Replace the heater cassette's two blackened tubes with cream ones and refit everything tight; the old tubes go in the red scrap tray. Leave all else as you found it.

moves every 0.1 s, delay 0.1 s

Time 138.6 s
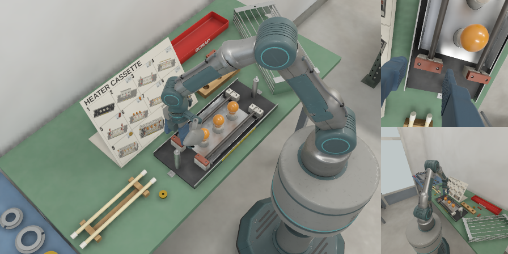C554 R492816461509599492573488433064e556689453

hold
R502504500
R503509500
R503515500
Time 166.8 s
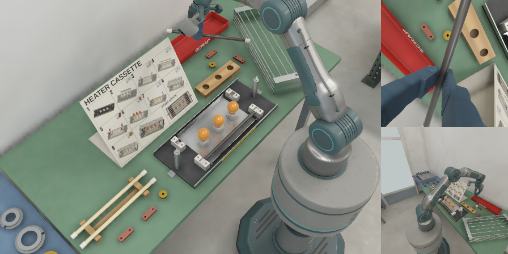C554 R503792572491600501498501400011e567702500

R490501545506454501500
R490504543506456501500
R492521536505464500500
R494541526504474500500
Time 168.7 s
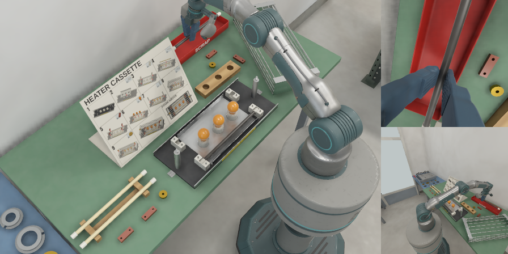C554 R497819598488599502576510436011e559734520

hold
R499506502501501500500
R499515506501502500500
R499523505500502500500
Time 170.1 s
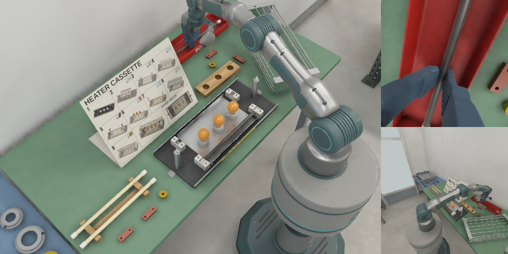C554 R497831600488599502575511434011e558743523

hold
R501498498
R501495498
R501489498
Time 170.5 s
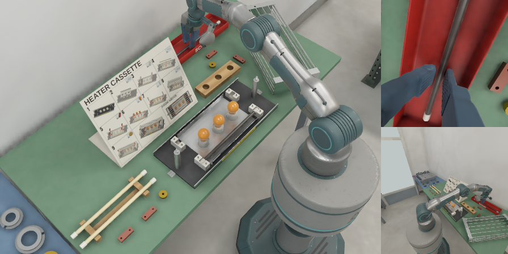C554 R497831600488599502575510434017e558743523

R501481498
R501473498
R501465496
R503463485500500499500
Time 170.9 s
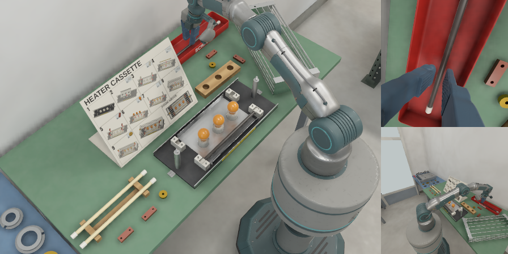C554 R497823600488599502575511434017e559738521

R508467465
R513476447500500498500
R516485436
R516493433499501498500
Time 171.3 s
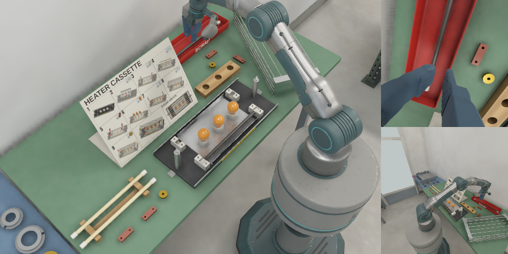C554 R501812585489599503575510434017e563713509

R516496432499501498500
R516496432499500497500
R516495432
R517495432498500498500
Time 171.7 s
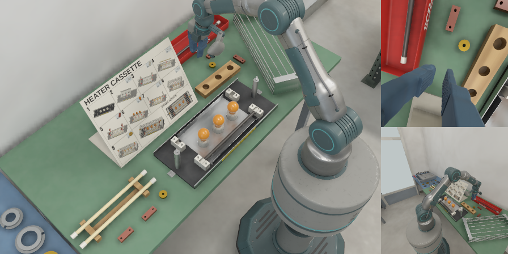C554 R506811561491600503574509434017e567699496

R517496432498500498500
R516496433498500498500
R516496433498500497500
R516495433498501497503
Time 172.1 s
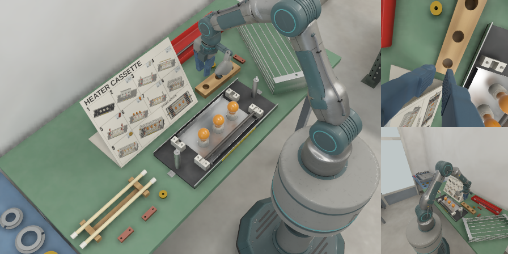C554 R514809531494600502574506433017e574684477

R516496432499501498503
R516496432499500498503
R517496433
R516495433498500498500
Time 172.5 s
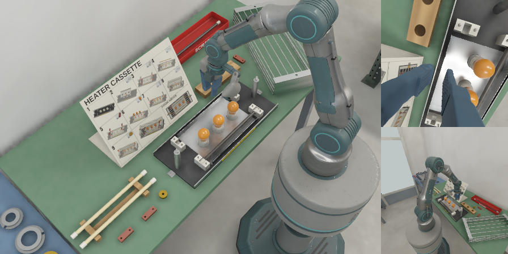C554 R520808507496600502574504433020e580679466

R516495433
R516499434498500498500
R516506436498500498500
R512518449
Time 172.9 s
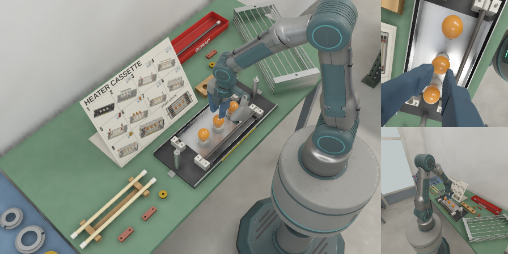C554 R526807480498600502574502433020e589674453

R506533471
R502538489
R500532498
R500518499499500500500
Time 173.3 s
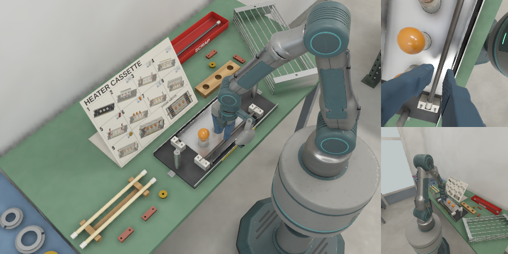C554 R530820466500600501574500432020e580676452

R501507499
hold
hold
hold
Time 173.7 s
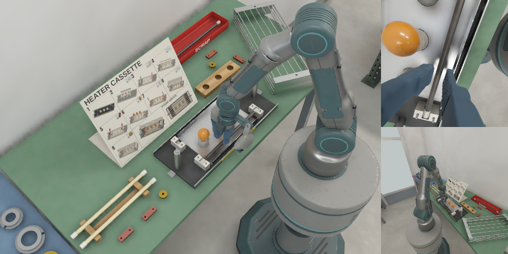C554 R530823466500600500574500433020e577677452

hold
hold
R501499502
hold
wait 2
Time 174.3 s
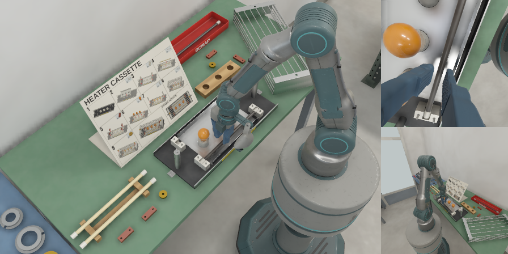C554 R529823466500600500574500433020e577677453

R502508500
R501517500
R500521501500501500500
R499517501
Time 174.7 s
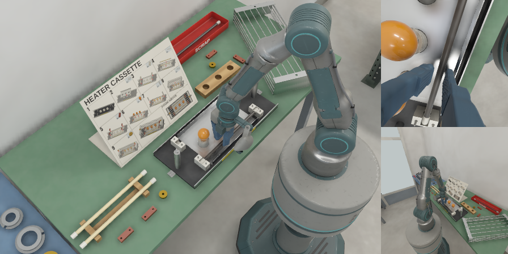C554 R529828467500600500574500432020e574679454

R500509501
hold
hold
R501499500500500500487
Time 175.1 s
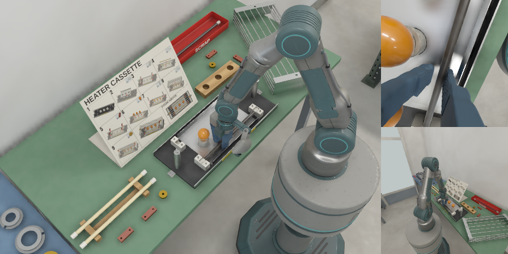C554 R529831467500600500573500432020e569681455

hold
R501499500
hold
hold
